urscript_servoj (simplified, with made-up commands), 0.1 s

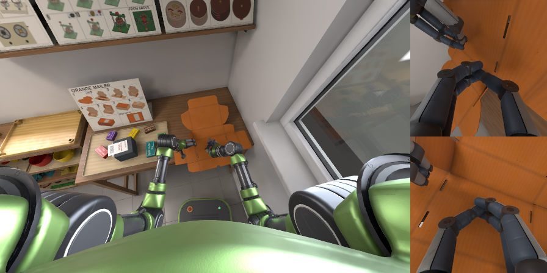R joints -12 -11 105 44 -74 42, 501 -45 862, 69 25 -68, 53 -81 23, 0, tips 0 2 141, 12 1 145, -12 1 145. L joints -8 -6 107 7 -86 -63, 498 56 881, 37 -72 -59, -7 61 -79, 0, tips 0 -3 141, 12 -1 144, -12 -2 144. Torso joints 676. Base. Head -2 60. Camera 99 -2 1665, 50 -2 -87, -3 -100 0
right: servoj([-0.2032, -0.1909, 1.8407, 0.7597, -1.2964, 0.7363])
right: rq_move(255)
right: set_thumb([0.000, 0.002, 0.141])
right: set_index([0.012, 0.001, 0.145])
right: set_middle([-0.012, 0.001, 0.145])
left: servoj([-0.1385, -0.1030, 1.8660, 0.1261, -1.5024, -1.0970])
left: rq_move(255)
left: set_thumb([0.000, -0.003, 0.141])
left: set_index([0.012, -0.001, 0.144])
left: set_middle([-0.012, -0.002, 0.144])
set_torso([0.676])
set_base([0.000, 0.000, 0.0000])
set_head([-0.0345, 1.0462])

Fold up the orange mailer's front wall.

right: servoj([-0.2276, -0.1924, 1.8836, 0.6882, -1.2983, 0.9781])
right: set_thumb([0.000, -0.009, 0.145])
right: set_index([0.012, 0.012, 0.148])
right: set_middle([-0.012, 0.012, 0.148])
left: servoj([-0.2618, -0.2180, 1.9877, -0.0522, -1.4323, -0.9979])
left: set_thumb([0.000, -0.020, 0.130])
left: set_index([0.012, 0.014, 0.136])
left: set_middle([-0.012, 0.014, 0.136])
set_base([0.000, 0.000, -0.0001])
set_head([-0.0375, 1.0435])
